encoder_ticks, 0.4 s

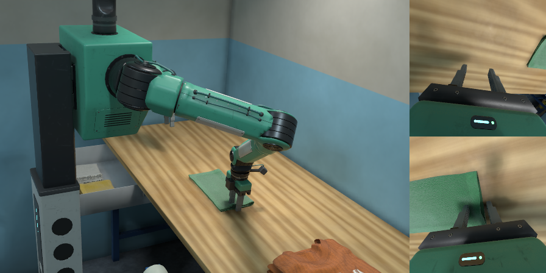R joints 75 31 -120 97 70 -51 78, 503 -134 815, 1 8 -100, -4 -100 -8, 42. L joints 71 75 -97 107 85 -63 30, 478 428 944, 0 -14 -99, -1 -99 14, 52. Torso joints 779. Base. Camera -367 -1408 1696, 46 81 -37, 88 -47 6
2899,2400,688,3150,2845,1468,2934,42,2855,2905,946,3263,3013,1334,2394,52,779,0,0,2048

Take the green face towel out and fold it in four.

2895,2397,690,3144,2849,1472,2930,34,2856,2905,947,3262,3014,1332,2393,52,779,0,0,2048
